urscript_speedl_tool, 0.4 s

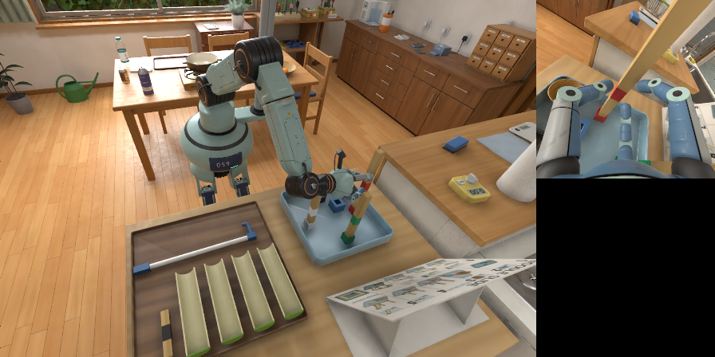R 335 589 608, 86 31 41, 42 2 -91, 39, tips 0 -28 146, 24 14 146, -24 14 146. Base. Camera 773, 3 70 72, 100 -5 0

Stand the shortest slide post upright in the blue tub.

speedl(in_tool([0.034, 0.053, -0.220, -0.56, -0.14, -0.32]), a=5)
rq_move(183)
set_thumb([0.000, 0.000, 0.000])
set_index([0.000, 0.000, 0.000])
set_middle([0.000, 0.000, 0.000])
set_base([0.000, 0.000, 0.000])
